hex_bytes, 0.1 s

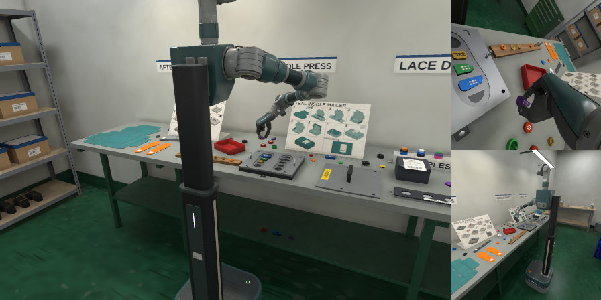R 192 497 1506, 0 99 14, -100 0 -1, 6, tips 16 32 124, 15 62 125, 7 45 63, -10 43 56, -22 42 51. Base. Camera 603, -2 35 93, 100 4 0

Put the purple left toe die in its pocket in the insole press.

800800800800800800FFF8008008008008008008008008008008008008008008007FB79B802
